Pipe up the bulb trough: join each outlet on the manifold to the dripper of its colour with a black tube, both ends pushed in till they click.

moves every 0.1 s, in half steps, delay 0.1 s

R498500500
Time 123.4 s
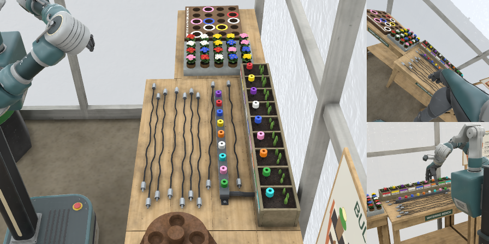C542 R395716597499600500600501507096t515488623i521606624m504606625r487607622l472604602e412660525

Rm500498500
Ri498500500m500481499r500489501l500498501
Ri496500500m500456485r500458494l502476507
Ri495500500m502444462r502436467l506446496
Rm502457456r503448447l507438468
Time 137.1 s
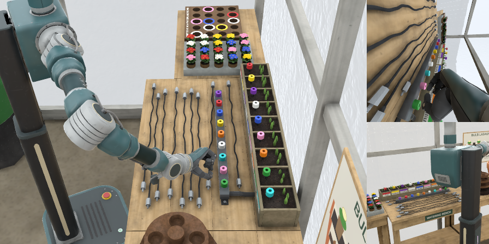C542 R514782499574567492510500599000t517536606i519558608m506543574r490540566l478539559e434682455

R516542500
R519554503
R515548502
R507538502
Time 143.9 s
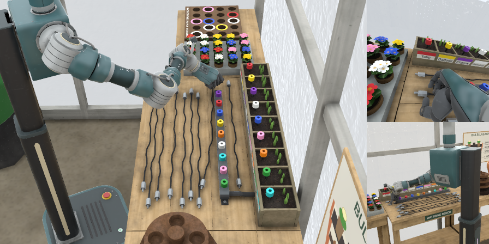C542 R520794636513593534593501463014t518526607i517567608m506543574r490540566l478539559e470731550

R490516500
R484506500
R480504501
R480502501
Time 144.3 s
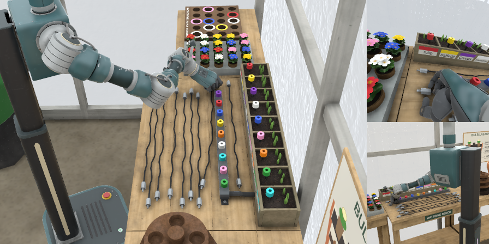C542 R518798637514593535593500463014t518526607i517567608m506543574r490540566l478539559e468733552

R484504502
R494506501e501496504
R504510501
R508510500
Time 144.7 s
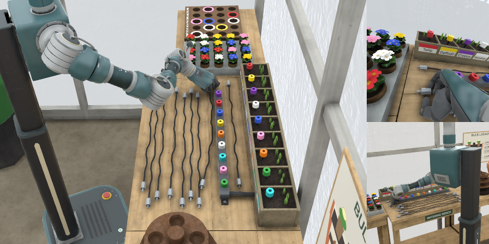C542 R516799637514593535593500463014t518526607i517567608m506543574r490540566l478539559e467734551

R504508499
R502504500
hold
Rt499500500
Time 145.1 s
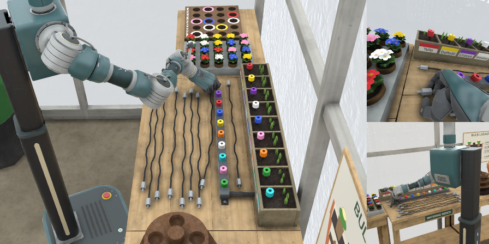C542 R517800637514593535593500463014t518526606i518567607m506543574r490540566l478539559e467733552

Rt500503500i500498500
Rt500505500i500496500
hold
R498502500500498500500i500496501
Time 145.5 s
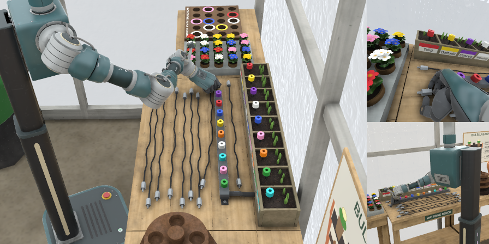C542 R518800637514593535593500463010t518529606i518565607m506543574r490540566l478539559e467733552

Ri500501500
R496502501500498500500t499501499i500497499
Rt500509496i502490496m500500498r500500498l501500499
R496500499500498500500t501516492i503483491m500500497r500500497l501500497
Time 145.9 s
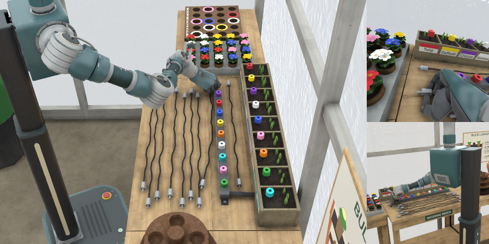C542 R518800637514593535593500464007t518531606i518563607m506543574r490540566l478539559e467733552

R496498499t502518491i504482490m500500497
R498486499t502517492i503485493m500500497r500500497
R498472499t501511496i501491497m500500497r500500497l501501498
R498456490t501506498i501494499m500500497l501501498
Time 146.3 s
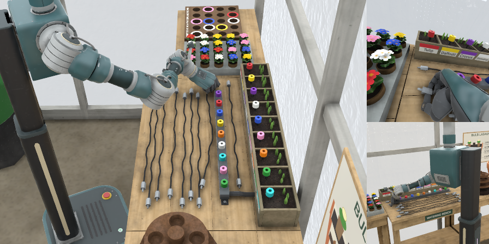C542 R517799637513593535593500464001t518535605i519558605m506543571r490540563l479539556e468733551

R495444481t500507497i501493498m500500497r500500497l500501498
R496438474m500500497r500500497l500500498e522478466
R496442476t501508496i502491496m500500497l500500498
R497464486t501510494i502489494m500500497r500501497l500501498
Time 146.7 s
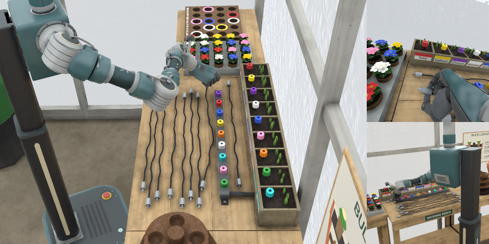C542 R517787633513593535593500464002t518534606i518559607m507543566r490540559l479540553e471730545

R497488497t501507496i502492496l500501498
Ri501493496m500501498
Rr499501499l500501499
Rm500501499
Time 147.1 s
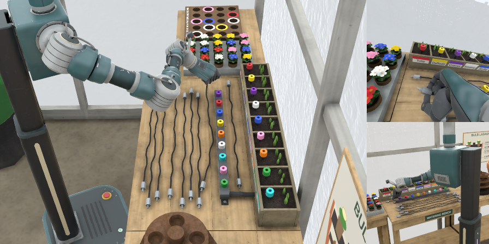C542 R517784632513593535593500464002t518534606i519558607m507544563r490541557l479541551e473729543

hold
R498498500498498500500m500501500r500502499
R498486499491482496500
R499468494482462492500
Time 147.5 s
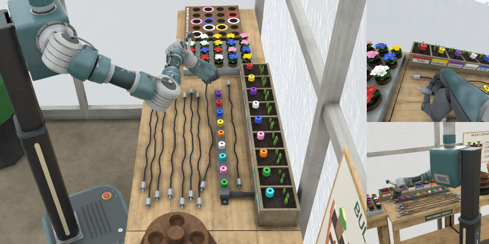C542 R517784632512593534594500466003t518534606i518559607m507545563r490542556l478542551e473729543

R498456492476448487500
R496454493475444483500e529454466
R497456495477446481500e527452467
R497456495478448479500e521456468
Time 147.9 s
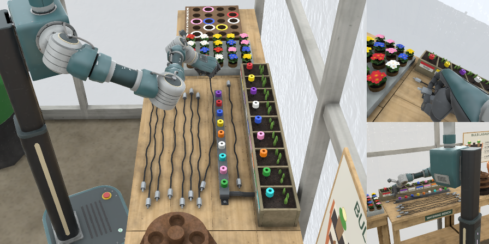C542 R517777630511596524599489498003t518534606i518559607m507545563r490543556l478542551e477722536

R497458495478450477500e517458469
R497458495479452472500e516460471
R496464493478454470500
R496474491478456468500
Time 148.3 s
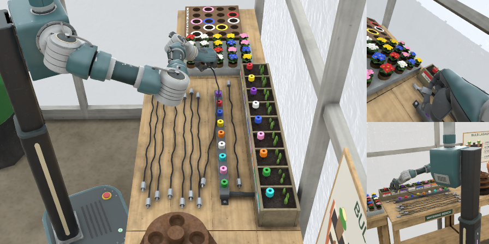C542 R517767628523597513588474540003t519534606i518559607m507545563r490543556l478542551e481712530

R496488484477460466500
R497502478477464464500
R496510476477468464500
R494514477476472463500e500492482
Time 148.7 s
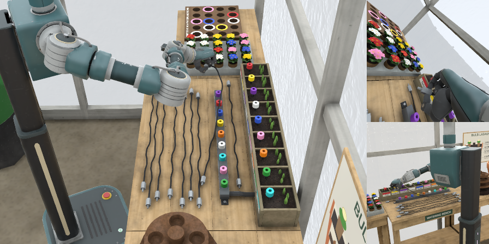C542 R518765623543590506564465568003t519534606i518559607m507545563r490543556l478542551e482708524

R497514478474474461500
R497514480472476460500
R502516483467480459500
R506520484465484459500
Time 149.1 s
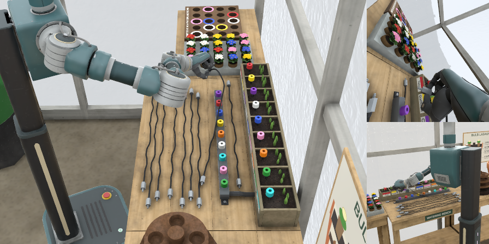C542 R519768619566575500540465585003t519534606i518558607m507545563r490543556l478542551e482707521

R511520487465488459500e503498522
R512520489464492463500
R514516490466498469500
R512516491471506476500
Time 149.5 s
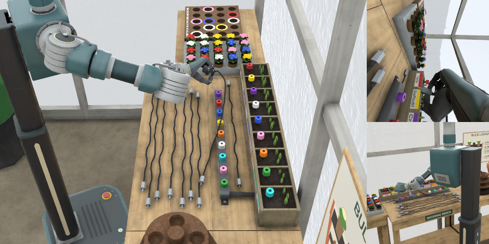C542 R522771615585552490524480595003t519534606i518558607m507545563r490543556l478542551e483707525

R513516493477516483500
R515516492483522488500
R513516493485526489500
R513514493485526491500
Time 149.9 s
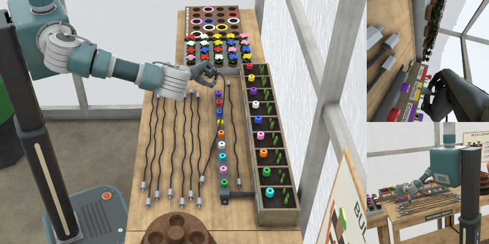C542 R526774613588539472533491594003t519534606i518558607m507545563r490543556l478542551e482710532

R507510496490520494500
hold
hold
hold
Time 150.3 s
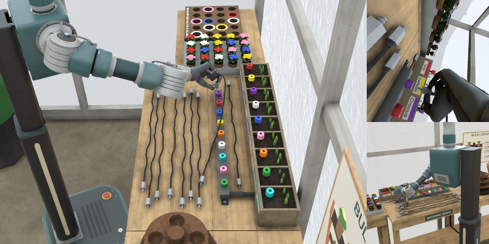C542 R527776611585534460544495590003t519534606i518558607m507545563r490543556l478542551e481714539

hold
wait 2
R497498503
Re503494505
hold
